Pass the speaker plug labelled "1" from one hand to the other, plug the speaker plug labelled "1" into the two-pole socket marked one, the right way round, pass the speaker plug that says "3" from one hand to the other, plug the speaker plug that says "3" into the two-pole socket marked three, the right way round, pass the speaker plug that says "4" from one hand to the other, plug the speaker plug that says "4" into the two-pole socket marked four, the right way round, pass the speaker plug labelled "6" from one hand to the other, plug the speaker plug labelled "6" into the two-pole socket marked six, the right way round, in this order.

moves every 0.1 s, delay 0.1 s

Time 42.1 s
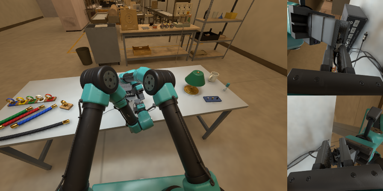C544 R497646394539572443542431441020 L486645391465501594500600499013

R499497503500500500506 L498500499
R498492508 L493500496
R501484512 L488502495499498497500
R508475514 L485504497497496493500
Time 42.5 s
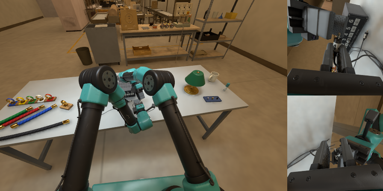C544 R497643397539572443542431441026 L483646390464502593502600498013

R519469509 L485505501496494490500
R531468498 L487506505495492487500
R539467491 L490507508494491485500
R541467488 L491508509494491485500
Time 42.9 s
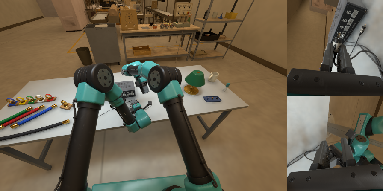C544 R509628398539572443542431441026 L477648392456516588521597492013

R540468488 L491507509494492486500
R541468488 L491507509494492485500
R532476490 L492508508493492485500
R522482493 L492507508493491486500
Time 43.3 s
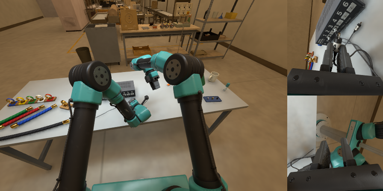C544 R526616392538573443542431441026 L473652396451535580543589488013

R512491497 L491507508494491486500
R505497499 L491507508494492485500
L492508509494492485500
L492507508494491486500
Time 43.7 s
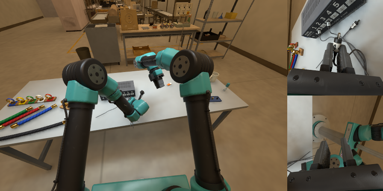C544 R529613391539572443542431441026 L470655400451553569564576487013

R500500500 L492507508494491486500
L492507508494492485500
L492508508494492485500
L493507508494491486500
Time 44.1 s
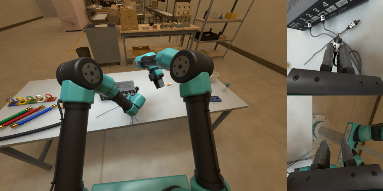C544 R529613391539572443542431441026 L466658403456569558580559490013

L493507509494491485500
L493506509495492485500
L492507508494492486500
L493507507494491486500
